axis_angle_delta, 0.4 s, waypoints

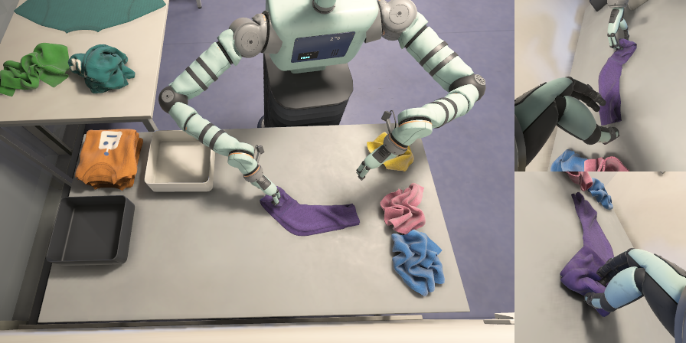R 515 -220 784, 10 7 -99, 78 61 12, 21, tips 13 23 104, 18 56 105, 3 57 105. L 517 76 922, -4 7 -100, -50 86 9, 39, tips 12 -14 104, 18 -65 105, 3 -65 105. Base. Camera 888 -284 1797, -42 3 -91, 13 99 -3

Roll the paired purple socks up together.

right position: 0.2 0.2 0.6; rotation: -0.63 0.78 0.00 15.5; gripper: 0.7; thumb: 0.1 1.2 -0.3; index: 0.0 -0.7 -0.2; middle: 0.0 -0.4 -0.1
left position: 0.0 0.0 0.0; rotation: 0.09 0.96 0.26 0.2; gripper: 3.9; thumb: 0.0 0.0 0.0; index: 0.0 0.0 0.0; middle: 0.0 0.2 0.0
base: 0.0 0.0 0.0
